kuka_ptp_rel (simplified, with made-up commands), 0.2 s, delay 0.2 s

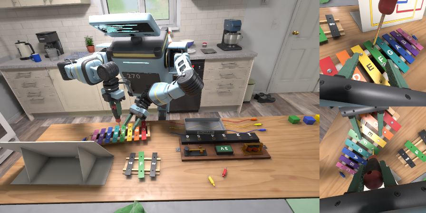R joints 118 11 -84 89 -89 96 -81, 486 4 206, 3 0 -100, 35 94 0, 32. L joints 114 22 -128 133 3 -78 -66, 432 29 73, 76 -35 -54, -42 -91 0, 60. Torso joints 423. Base. Camera 1067 397 637, -81 -23 -53, -24 97 -5

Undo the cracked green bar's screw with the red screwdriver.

R: PTP_REL {A1 0.07, A2 -0.55, A3 -0.16, A4 -1.13, A5 0.38, A6 0.29, A7 23.03}
R: GRIP(0.4)
